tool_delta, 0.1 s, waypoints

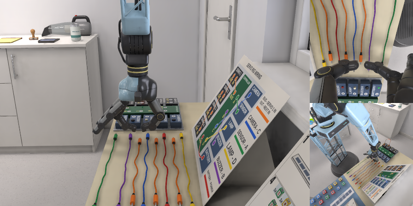R -57 416 935, -2 100 0, -100 -2 1, 13, tips 0 -19 157, 30 125 157, 0 17 160, -30 124 157. Base. Camera 463, -1 33 94, 100 2 0

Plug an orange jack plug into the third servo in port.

R500500531500500499501t500499500i500501500m500500500r500500500 B500500500
